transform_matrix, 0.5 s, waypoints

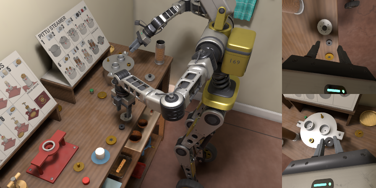R 506 -23 160, 58 41 -71, 57 -82 -1, 28. L 353 400 99, 1 0 -100, -94 34 -1, 58. Base. Camera -80 1208 1051, 29 -68 -68, -92 -40 1
right matrix: 0.584 0.572 0.576 0.506 0.402 -0.820 0.407 -0.023 0.705 -0.006 -0.709 0.160; gripper: 0.028
left matrix: -0.344 -0.939 0.005 0.353 -0.939 0.344 -0.001 0.400 -0.001 -0.005 -1.000 0.099; gripper: 0.058
base: 0.000 0.000 0.000

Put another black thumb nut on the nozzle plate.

right matrix: 0.609 0.516 0.603 0.560 0.365 -0.857 0.365 -0.039 0.705 -0.002 -0.710 0.152; gripper: 0.000
left matrix: -0.247 -0.969 0.006 0.357 -0.969 0.247 -0.003 0.422 0.001 -0.006 -1.000 0.049
